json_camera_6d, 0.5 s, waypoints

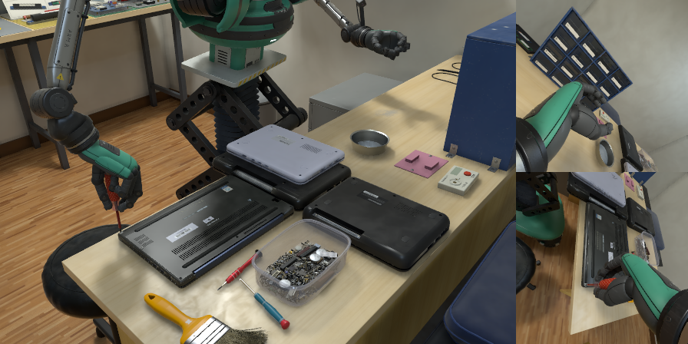R -269 59 880, -14 91 40, 95 0 32, 9, tips 15 33 124, 24 59 125, 6 56 125, -10 43 56, -22 42 51. L 374 -357 1317, -19 52 -83, -98 -5 20, 42, tips 15 -18 124, 23 -75 126, 6 -75 125, -10 -40 66, -21 -39 60. Base. Camera 584, -2 -86 -51
{"right": {"position": [-0.269, 0.059, 0.880], "rotation": [-0.293, -0.418, 0.860, 0.946, 0.001, 0.323], "gripper": 0.009, "thumb": [0.015, 0.033, 0.124], "index": [0.024, 0.059, 0.125], "middle": [0.006, 0.056, 0.125], "ring": [-0.010, 0.043, 0.056], "little": [-0.022, 0.042, 0.051]}, "left": {"position": [0.374, -0.357, 1.317], "rotation": [-0.058, -0.850, -0.524, -0.979, -0.054, 0.195], "gripper": 0.042, "thumb": [0.015, -0.018, 0.124], "index": [0.023, -0.075, 0.126], "middle": [0.006, -0.075, 0.125], "ring": [-0.010, -0.040, 0.066], "little": [-0.021, -0.039, 0.060]}, "base": [0.000, 0.000, 0.000]}

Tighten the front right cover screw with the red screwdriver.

{"right": {"position": [-0.271, 0.062, 0.880], "rotation": [0.299, -0.438, 0.848, 0.938, 0.298, -0.177], "gripper": 0.001, "thumb": [0.018, 0.050, 0.119], "index": [0.022, 0.049, 0.122], "middle": [0.006, 0.051, 0.123], "ring": [-0.010, 0.044, 0.056], "little": [-0.021, 0.042, 0.050]}, "left": {"position": [0.374, -0.357, 1.317], "rotation": [-0.058, -0.850, -0.524, -0.979, -0.054, 0.195], "gripper": 0.042, "thumb": [0.015, -0.018, 0.125], "index": [0.023, -0.075, 0.126], "middle": [0.006, -0.075, 0.125], "ring": [-0.010, -0.041, 0.066], "little": [-0.021, -0.039, 0.060]}, "base": [0.000, 0.000, 0.000]}
